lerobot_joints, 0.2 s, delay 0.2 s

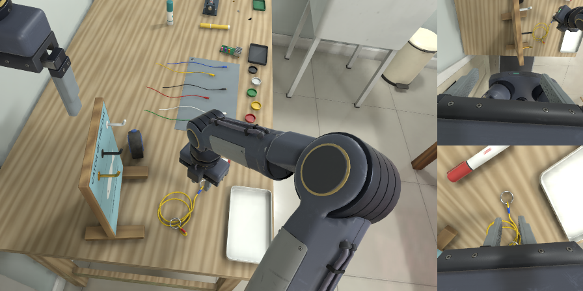R joints 3 49 20 96 -46 53 -110, 487 -115 871, -1 0 -100, -43 -90 1, 28. L joints -44 10 -9 75 -15 106 32, 360 115 1269, 0 0 -100, 0 -100 0, 110. Torso joints 529. Camera 124 -135 1589, 56 -1 -83, 15 -98 11
{"right_j1.pos": 2.9, "right_j2.pos": 48.6, "right_j3.pos": 20.5, "right_j4.pos": 95.8, "right_j5.pos": -45.9, "right_j6.pos": 52.9, "right_j7.pos": -109.5, "right_grip.pos": 26, "left_j1.pos": -43.9, "left_j2.pos": 10.4, "left_j3.pos": -8.7, "left_j4.pos": 75.0, "left_j5.pos": -15.3, "left_j6.pos": 106.0, "left_j7.pos": 32.4, "left_grip.pos": 100, "t1.pos": 529.0}

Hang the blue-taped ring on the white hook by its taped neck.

{"right_j1.pos": 3.2, "right_j2.pos": 49.4, "right_j3.pos": 20.7, "right_j4.pos": 95.8, "right_j5.pos": -46.9, "right_j6.pos": 52.0, "right_j7.pos": -111.5, "right_grip.pos": 26, "left_j1.pos": -43.9, "left_j2.pos": 10.4, "left_j3.pos": -8.7, "left_j4.pos": 75.0, "left_j5.pos": -15.3, "left_j6.pos": 106.0, "left_j7.pos": 32.4, "left_grip.pos": 100, "t1.pos": 529.0}
